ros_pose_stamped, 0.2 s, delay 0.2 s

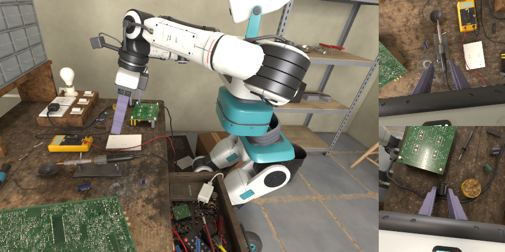R 524 -162 16, -4 42 -91, 99 11 0, 30. L 506 307 174, 26 0 -96, 4 -100 0, 42. Base. Camera 384 824 486, -12 -85 -51, -99 9 9
right_pose: {position: {x: 0.5239, y: -0.1624, z: 0.0161}, orientation: {x: -0.652, y: -0.727, z: -0.144, w: 0.160}}
right_gripper: {position: 0.0297}
left_pose: {position: {x: 0.5062, y: 0.3070, z: 0.1738}, orientation: {x: -0.991, y: -0.018, z: -0.132, w: 0.000}}
left_gripper: {position: 0.0421}
base: {forward: 0.0000, left: 0.0000, turn_left: 0.000}

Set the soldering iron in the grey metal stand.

right_pose: {position: {x: 0.5257, y: -0.1760, z: 0.0544}, orientation: {x: -0.653, y: -0.726, z: -0.144, w: 0.160}}
right_gripper: {position: 0.0597}
left_pose: {position: {x: 0.5062, y: 0.3069, z: 0.1739}, orientation: {x: -0.991, y: -0.018, z: -0.132, w: 0.000}}
base: {forward: -0.0001, left: 0.0000, turn_left: 0.000}
